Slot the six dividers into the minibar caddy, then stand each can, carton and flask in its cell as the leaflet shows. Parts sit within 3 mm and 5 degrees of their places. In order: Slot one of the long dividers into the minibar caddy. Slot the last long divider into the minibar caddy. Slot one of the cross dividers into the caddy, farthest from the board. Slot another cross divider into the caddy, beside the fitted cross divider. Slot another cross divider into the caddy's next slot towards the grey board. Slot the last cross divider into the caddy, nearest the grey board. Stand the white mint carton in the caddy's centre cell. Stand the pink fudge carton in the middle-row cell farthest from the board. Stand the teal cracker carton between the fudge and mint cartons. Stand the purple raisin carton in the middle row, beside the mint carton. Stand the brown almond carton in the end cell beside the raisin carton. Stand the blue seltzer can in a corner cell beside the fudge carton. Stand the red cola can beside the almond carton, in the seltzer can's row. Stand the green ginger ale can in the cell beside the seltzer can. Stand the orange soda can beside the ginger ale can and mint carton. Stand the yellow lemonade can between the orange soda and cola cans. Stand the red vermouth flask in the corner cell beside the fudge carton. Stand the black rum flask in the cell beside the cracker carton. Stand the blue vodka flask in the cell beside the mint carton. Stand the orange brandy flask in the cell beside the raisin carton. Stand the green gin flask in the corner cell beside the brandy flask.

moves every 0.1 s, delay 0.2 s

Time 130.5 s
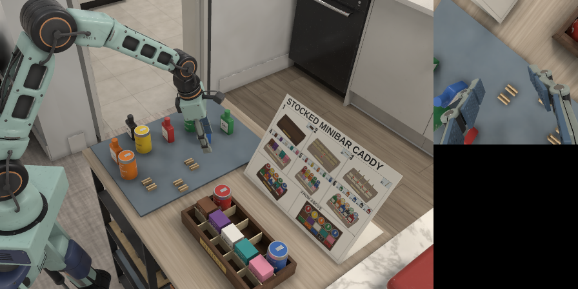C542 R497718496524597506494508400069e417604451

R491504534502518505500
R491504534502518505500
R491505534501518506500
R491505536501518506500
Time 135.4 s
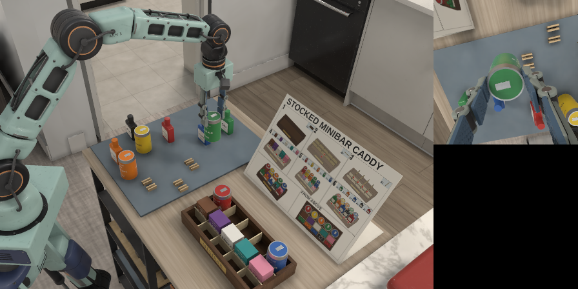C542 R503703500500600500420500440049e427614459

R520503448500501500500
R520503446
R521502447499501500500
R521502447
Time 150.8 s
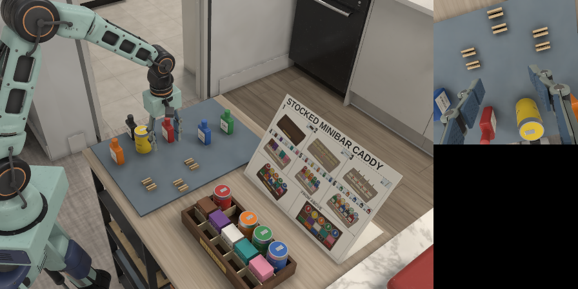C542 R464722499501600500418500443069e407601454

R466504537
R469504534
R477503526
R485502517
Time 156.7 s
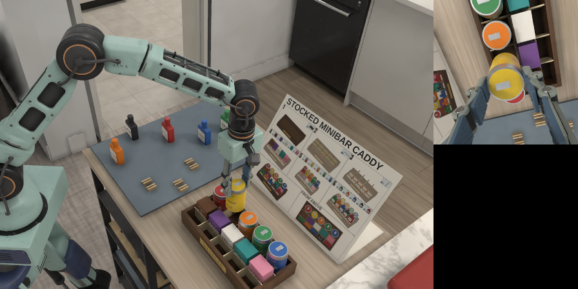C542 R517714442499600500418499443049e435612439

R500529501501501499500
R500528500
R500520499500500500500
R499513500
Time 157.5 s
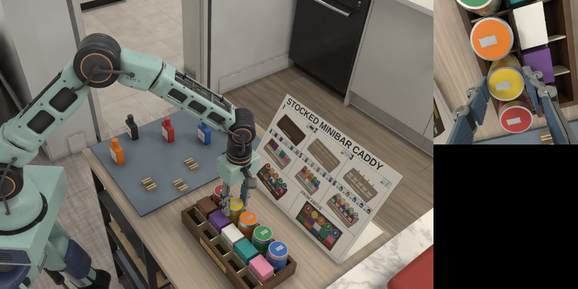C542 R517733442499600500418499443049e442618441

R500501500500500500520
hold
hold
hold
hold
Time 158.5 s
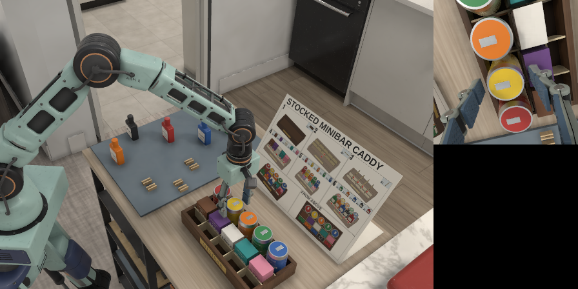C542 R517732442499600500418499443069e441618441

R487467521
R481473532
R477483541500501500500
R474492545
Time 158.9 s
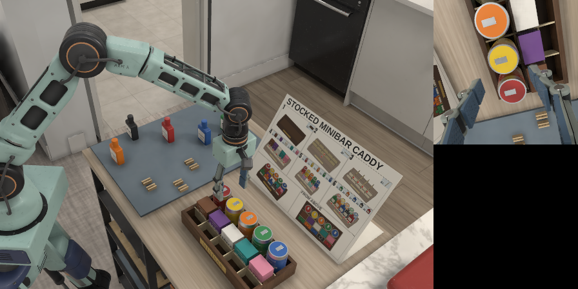C542 R513720449500600500418500443069e435613442

R473498545
R473502545
R474504545500501500500
R473505546
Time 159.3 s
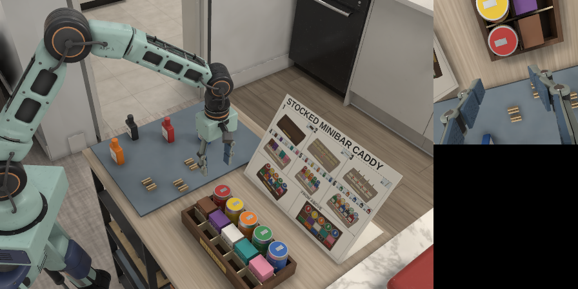C542 R502717468500600500417500444069e426608448

R473505545500501501500
R474504545
R475504545
R474504547500501500500
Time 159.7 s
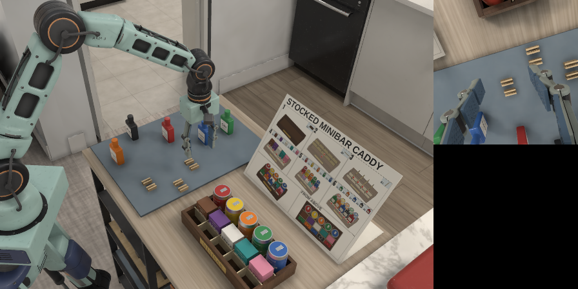C542 R491719488500600500416500445069e421607455

R474505546
R473505545
R473504545501500500500
R473504545501501500500
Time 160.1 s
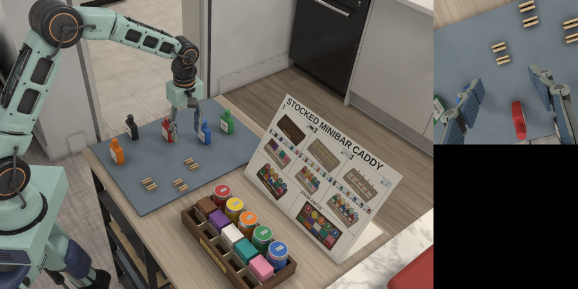C542 R479721508500600499416499446069e416609463

R475504543
R477504540
R480503534
R487502523
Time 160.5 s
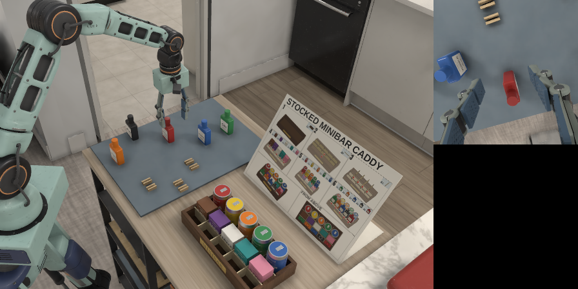C542 R468722527500600499415500447069e412612471

R493501513
hold
hold
hold
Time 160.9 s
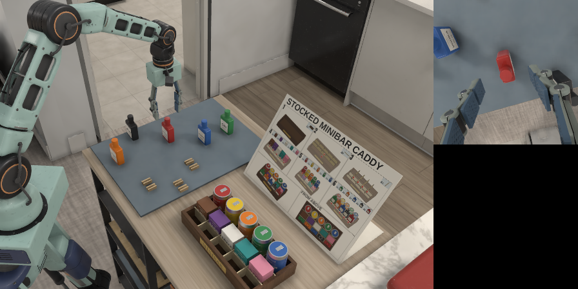C542 R463723536500600499415500447069e410615476

hold
R500504500500501500467
R500508500
R500514500
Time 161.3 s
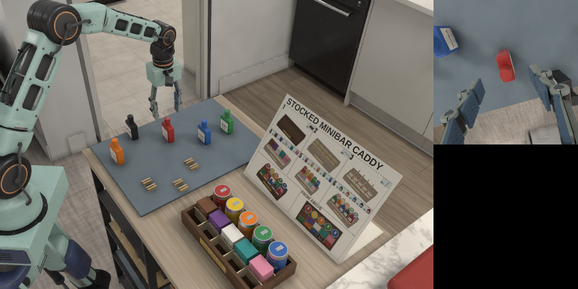C542 R463723536500600500415500447069e410615476

R500518500
R500517500
R500511500
R500505500
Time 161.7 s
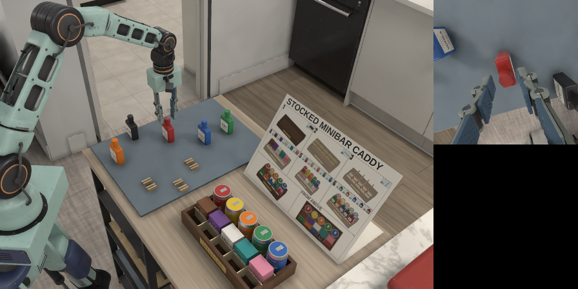C542 R463730536500600500415500448036e411617478

hold
hold
hold
R500500500500500500473
hold
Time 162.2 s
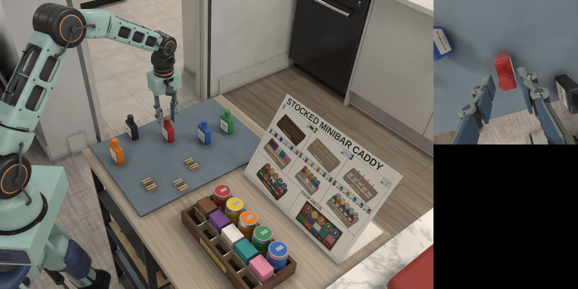C542 R463732536500600500415500448036e412618479

hold
hold
hold
hold
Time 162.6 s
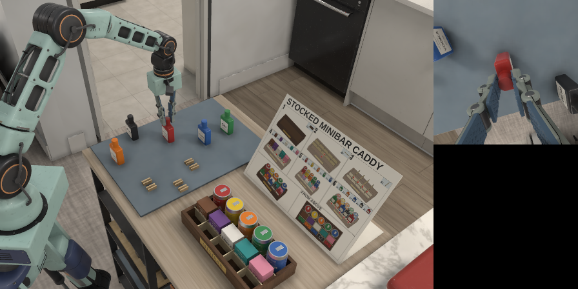C542 R463732536500600500415500448019e412618479

R500494499
R501485498
R503473493
R506462486
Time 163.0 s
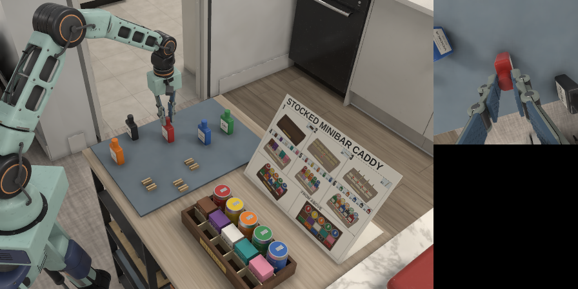C542 R463731536500600500415500448019e411618479

R510460476
R514465467
R518472459
R520479454
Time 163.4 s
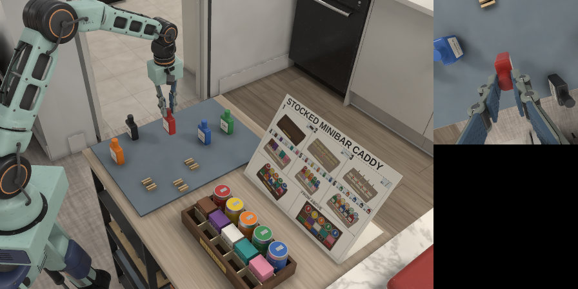C542 R465717530500600500415500448019e409611472

R521485452499499500500
R521490451
R521493450
R521496452
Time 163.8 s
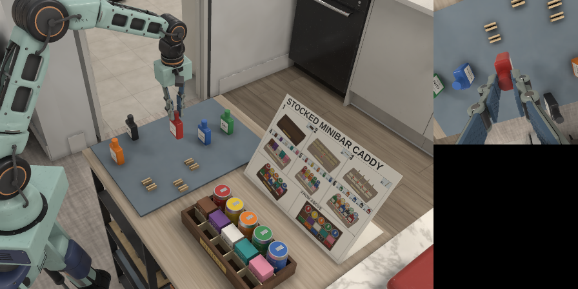C542 R474707511500600500415500447019e409604460

R522498451500499500500
R521499450
R521500450499499500500
R521500451
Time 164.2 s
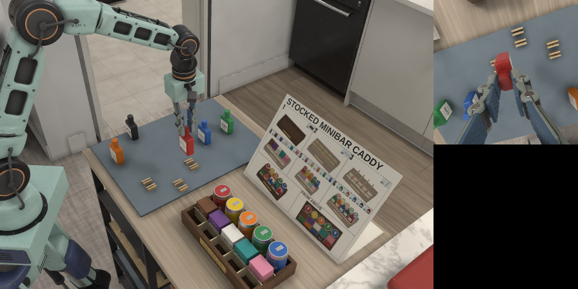C542 R483705489500600500416500446019e411601451

R522500451
R521499450
R521499450500499500500e511503490
R522499450
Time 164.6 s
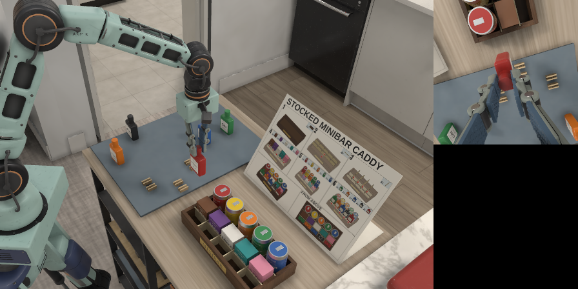C542 R492705468500600500416500446019e415600445

R522500450
R522500450499499500500
R521500450
R521500451
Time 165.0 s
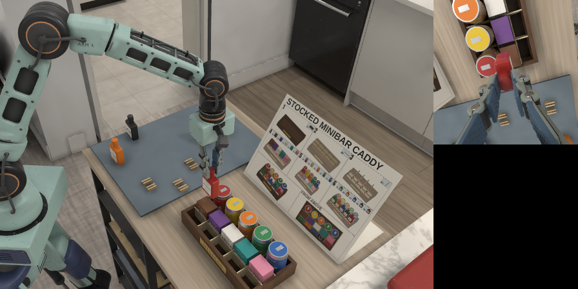C542 R501705447499600500417499445019e420602440

R522500450
R522502450500499499500
R522503450
R521504451
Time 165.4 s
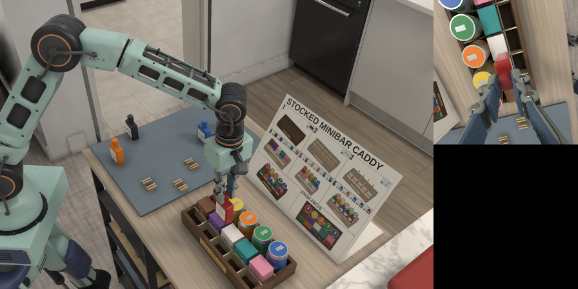C542 R510705425499600500417499444019e429606434

R520506453
R519509456
R516512464
R510514477
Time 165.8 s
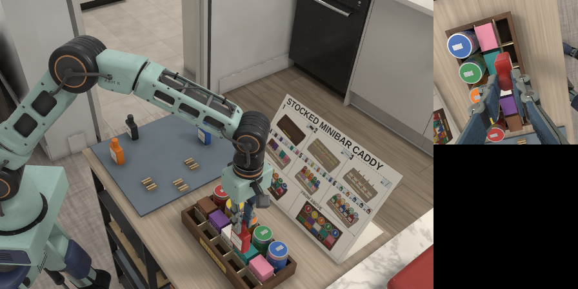C542 R520707404499600500418499443019e438612425

R505510489499499499500
R501504497
hold
hold
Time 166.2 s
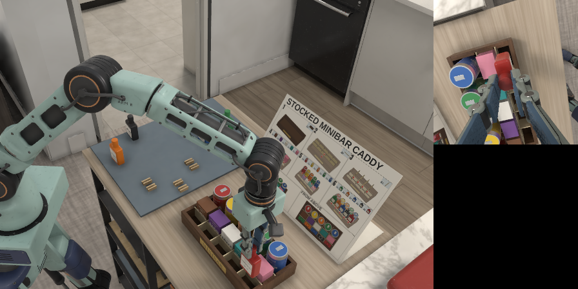C542 R524712393499600500418500443019e444618420

hold
R500505500
R500512500500501500500
R500521501
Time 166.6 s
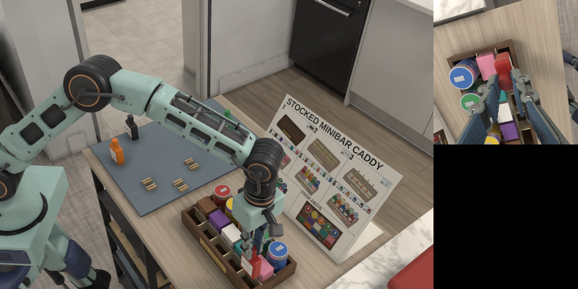C542 R524713392500600500418500442019e444618420

R500527501
R500530500
R500529499
R500523500
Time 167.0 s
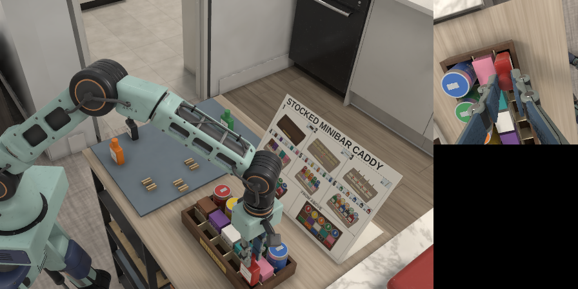C542 R524722393500600500418499443019e446620420

R500514500
R500507500
hold
hold
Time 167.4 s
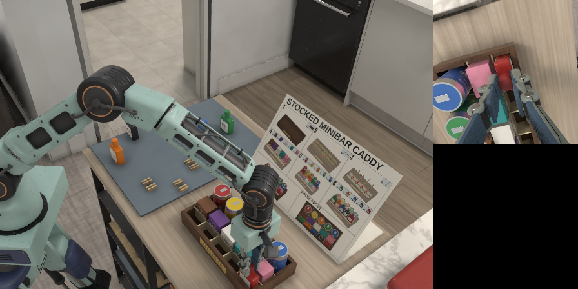C542 R524731392500600500418499443019e449624420

R500501501500500500517
hold
hold
R500499500
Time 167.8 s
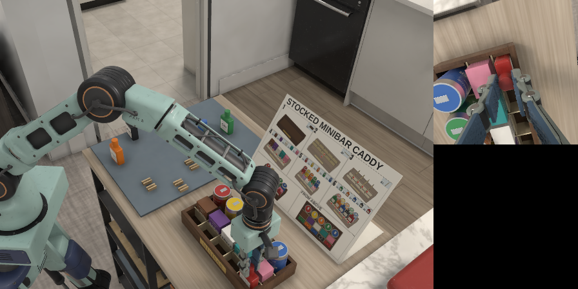C542 R524731393499600500418499443025e449624420

R500498500
R500492500
R499484501
R495473508
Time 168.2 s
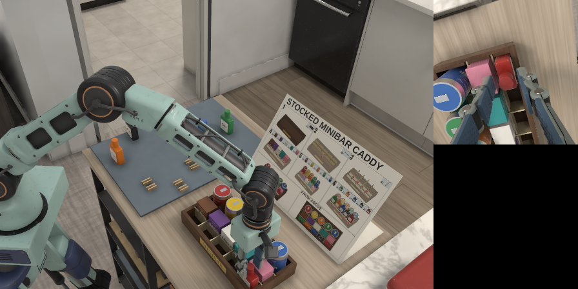C542 R524731393499600500418499443036e449624420

R489466517
R481468529
R475478538
R472488544
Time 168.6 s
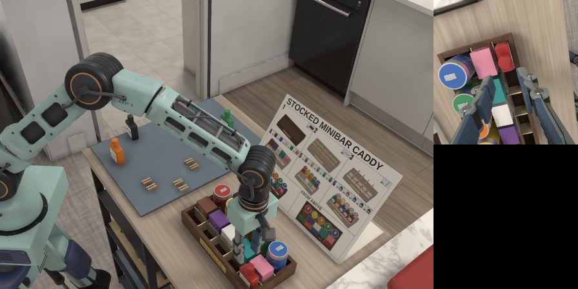C542 R521719398500600500418500443036e444618422

R471496545500501501500
R470501546
R470503547
R470503547
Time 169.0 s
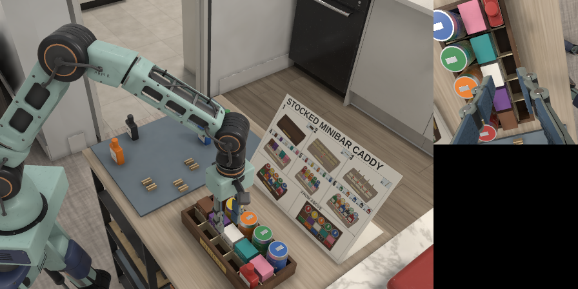C542 R509714416500600499417500444036e432607430

R470503547
R470503547501501500500
R472503545
R471503546
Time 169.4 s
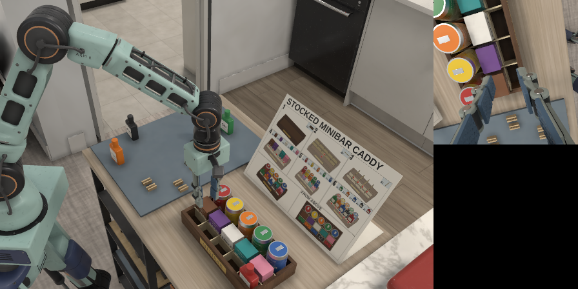C542 R496716437500600499417500444036e421601436

R470504547
R470504547
R471503545
R470503546500501501500e486498514
